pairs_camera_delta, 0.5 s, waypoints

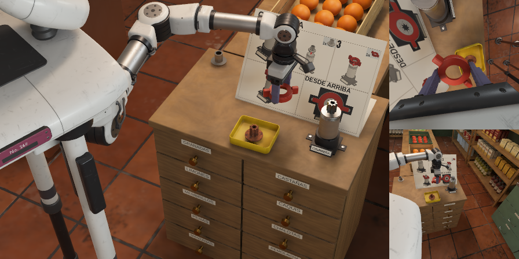R 255 -113 1792, 3 71 70, -50 62 -61, 68. Camera 2099, -4 -71 -70

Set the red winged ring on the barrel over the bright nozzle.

position x=+125 y=+10 z=-67 rotation rx=+0.2 ry=+0.2 rz=-0.2 grip=-10
